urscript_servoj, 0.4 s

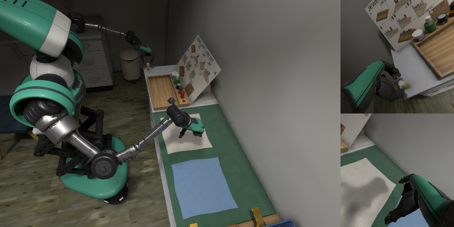R joints 49 36 -22 91 39 -81 13, 619 -273 134, 0 -1 -100, 99 11 0, 72, tips 15 -12 123, 15 105 124, 6 44 75, -10 40 66, -22 39 60. L joints 12 90 -18 105 69 -43 30, 496 447 81, 0 -1 -100, -100 -9 0, 35, tips 15 -21 124, 24 -72 126, 6 -71 125, -10 -40 66, -21 -39 59. Torso joints 241. Base. Camera 373 -729 863, 18 62 -76, 98 -22 5
servoj([0.8520, 0.6334, -0.3879, 1.5923, 0.6781, -1.4155, 0.2209]) # right
rq_move(64) # right
set_thumb([0.015, -0.012, 0.123]) # right
set_index([0.015, 0.105, 0.124]) # right
set_middle([0.006, 0.044, 0.075]) # right
set_ring([-0.010, 0.040, 0.066]) # right
set_little([-0.022, 0.039, 0.060]) # right
servoj([0.2052, 1.5665, -0.3097, 1.8366, 1.2032, -0.7560, 0.5236]) # left
rq_move(161) # left
set_thumb([0.015, -0.021, 0.124]) # left
set_index([0.024, -0.072, 0.126]) # left
set_middle([0.006, -0.071, 0.125]) # left
set_ring([-0.010, -0.040, 0.066]) # left
set_little([-0.021, -0.039, 0.059]) # left
set_torso([0.241])
set_base([0.000, 0.000, 0.0000])

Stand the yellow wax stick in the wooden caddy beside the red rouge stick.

set_index([0.015, 0.106, 0.124]) # right
set_middle([0.006, 0.043, 0.075]) # right
set_little([-0.021, 0.039, 0.060]) # right
servoj([0.2104, 1.5264, -0.3082, 1.8194, 1.1788, -0.7689, 0.5087]) # left
set_index([0.024, -0.071, 0.126]) # left
set_middle([0.006, -0.072, 0.126]) # left
set_base([0.000, 0.000, 0.0002])
